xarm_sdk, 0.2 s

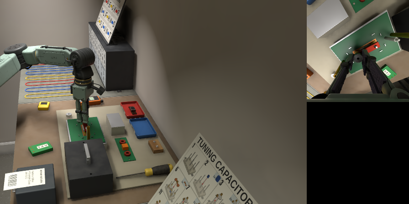R 610 62 96, 0 0 -100, -52 -86 0, 23. Base. Camera 473 -1078 750, 31 84 -45, 95 -31 7
arm.set_servo_cartesian([609.7, 62.5, 95.7, -179.8, -0.2, -31.1])
arm.set_gripper_position(160)
base.move(0.0, 0.0, 0.0)

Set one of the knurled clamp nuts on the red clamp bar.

arm.set_servo_cartesian([609.3, 61.8, 94.9, -179.8, -0.2, -31.9])
arm.set_gripper_position(93)
base.move(0.1, 0.0, 0.0)
